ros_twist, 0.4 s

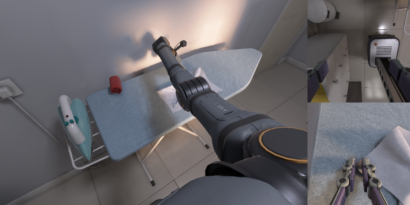R 628 -539 901, -3 -63 -77, -100 3 2, 11. L 401 338 1132, 0 0 -100, 0 -100 0, 106. Camera 118 -39 1436, 55 -33 -77, -52 -85 0

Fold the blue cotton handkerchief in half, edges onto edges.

right_twist: {linear: {x: -0.017, y: 0.002, z: -0.002}, angular: {x: 0.00, y: -0.01, z: 0.00}}
right_gripper: {position: 0.001}
left_twist: {linear: {x: 0.000, y: 0.000, z: 0.000}, angular: {x: 0.00, y: 0.00, z: 0.00}}
left_gripper: {position: 0.106}
